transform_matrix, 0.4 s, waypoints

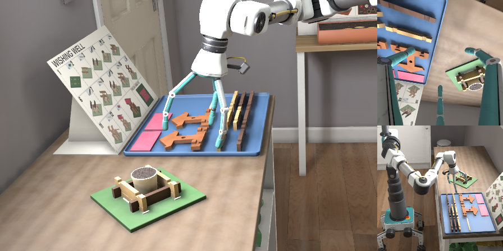R 549 -198 884, 25 6 -97, 24 96 12, 148, tips 0 -81 199, 69 40 199, -69 41 200. Base. Camera 315 948 1383, 20 -90 -38, -98 -18 -10
matrix: -0.938 0.241 0.249 0.549 0.264 0.962 0.062 -0.198 -0.225 0.124 -0.966 0.884; gripper: 0.148; thumb: 0.000 -0.081 0.199; index: 0.069 0.040 0.199; middle: -0.069 0.041 0.200
base: 0.000 0.000 0.000

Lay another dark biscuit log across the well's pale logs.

matrix: -0.830 0.494 0.259 0.497 0.511 0.859 -0.003 -0.293 -0.224 0.130 -0.966 0.869; index: 0.070 0.040 0.199; middle: -0.070 0.041 0.200
